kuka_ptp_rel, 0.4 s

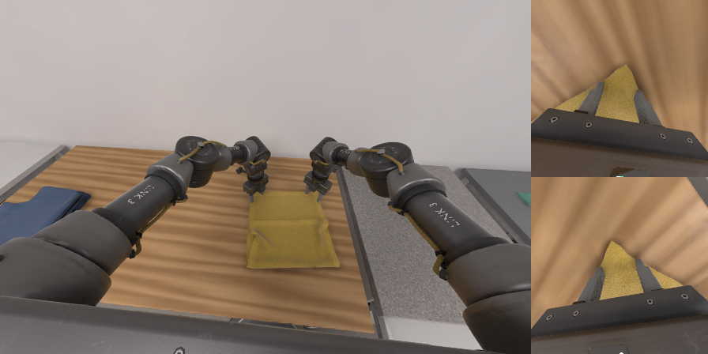R joints 80 2 -126 40 -57 19 -4, 645 -175 144, 1 0 -100, -63 -78 0, 55. L joints 78 -3 -117 41 -63 10 11, 616 92 144, 1 0 -100, 78 -63 0, 54. Torso joints 805. Base. Head 5 48. Camera 127 7 828, 67 6 -74, 9 -100 0

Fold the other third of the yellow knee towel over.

R: PTP_REL {A1 0.18, A2 0.29, A3 0.71, A4 1.62, A5 -0.11, A6 -1.31, A7 0.70}
R: GRIP(42.7)
L: PTP_REL {A1 -0.03, A2 -0.16, A3 0.36, A4 0.62, A5 -0.15, A6 -0.53, A7 0.62}
L: GRIP(42.5)
